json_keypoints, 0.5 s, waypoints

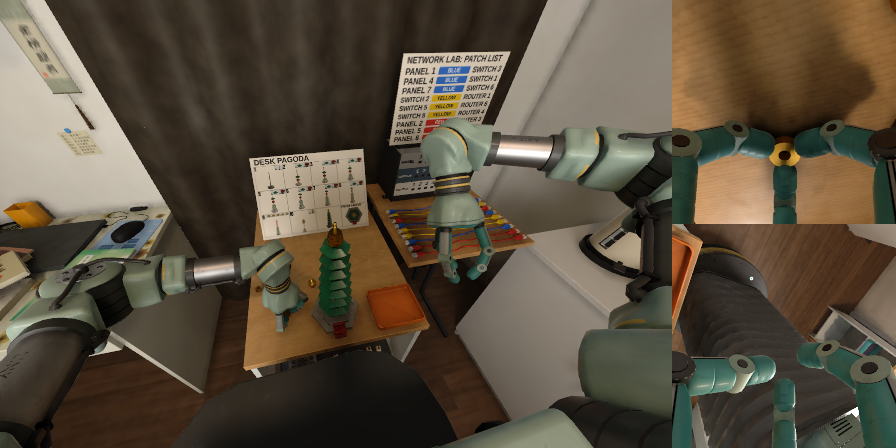R 307 -315 261, -59 1 -80, -80 3 60, 22, tips 0 -16 133, 18 10 147, -18 11 146. L 443 38 0, 0 0 -100, 25 -97 0, 17, tips 0 17 132, 14 -8 132, -15 -8 132. Base. Camera 108 -22 612, 73 -18 -66, -24 -97 0
{"right": {"points": [378.3, -316.2, 357.3, 323.8, -315.1, 248.3, 290.0, -313.9, 273.4], "thumb": [0.0, -15.8, 132.7], "index": [18.1, 10.0, 146.8], "middle": [-17.9, 10.6, 146.4]}, "left": {"points": [442.7, 37.3, 120.3, 447.3, 19.7, 0.2, 437.8, 55.8, 0.4], "thumb": [0.0, 17.0, 131.9], "index": [14.0, -8.3, 132.1], "middle": [-14.8, -7.6, 132.2]}, "base": [0.0, 0.0, 0.000]}

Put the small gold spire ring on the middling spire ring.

{"right": {"points": [378.3, -316.2, 357.3, 323.7, -315.1, 248.4, 290.1, -314.0, 273.2], "thumb": [0.0, -16.1, 132.8], "index": [17.6, 9.5, 147.6], "middle": [-18.2, 10.0, 146.3]}, "left": {"points": [438.5, 13.0, 297.7, 442.3, 2.6, 177.7, 435.4, 23.8, 177.7], "thumb": [0.0, 14.8, 130.7], "index": [10.0, -5.9, 129.9], "middle": [-10.5, -5.1, 129.9]}, "base": [0.1, 0.0, 0.000]}
